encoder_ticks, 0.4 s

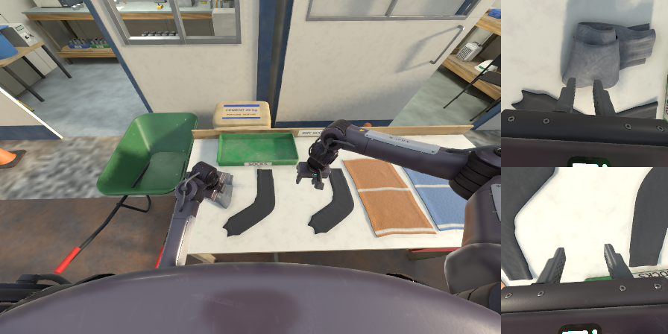R joints 78 48 -98 94 -69 -13 136, 493 -237 958, 9 0 -100, 4 100 0, 55. L joints -2 -3 -4 102 -26 -90 -81, 462 135 912, 16 -7 -98, 92 -35 18, 24. Torso joints 875. Base. Head 0 54. Camera 129 -1 1576, 58 0 -81, 0 -100 0
2930,2598,932,3117,1258,1900,3596,55,2020,2011,1998,3211,1758,1021,1123,24,875,0,0,2048,2047,2666

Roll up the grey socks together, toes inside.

2930,2597,932,3115,1258,1900,3595,55,1961,2021,2009,3261,1731,1088,1100,24,875,0,0,2048,2048,2666
